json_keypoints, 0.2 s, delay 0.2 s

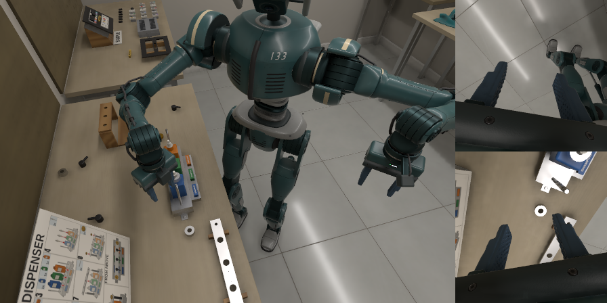R 501 -103 1035, -1 0 -100, -98 20 1, 54. L 258 409 1109, 0 -1 -100, 0 -100 1, 60. Base. Camera 784 287 1687, -57 -34 -74, -50 87 -2
{"right": {"points": [501.5, -103.1, 1155.4, 536.7, -110.5, 1035.2, 464.4, -96.1, 1035.7]}, "left": {"points": [258.3, 409.8, 1228.9, 258.1, 369.2, 1109.2, 257.9, 449.0, 1108.7]}, "base": [0.0, 0.0, 0.000]}

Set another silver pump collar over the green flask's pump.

{"right": {"points": [498.5, -53.0, 1076.8, 534.6, -56.2, 956.7, 461.1, -51.2, 957.0]}, "left": {"points": [258.7, 410.4, 1228.5, 258.5, 369.7, 1108.8, 258.3, 449.5, 1108.3]}, "base": [0.1, 0.1, 0.000]}
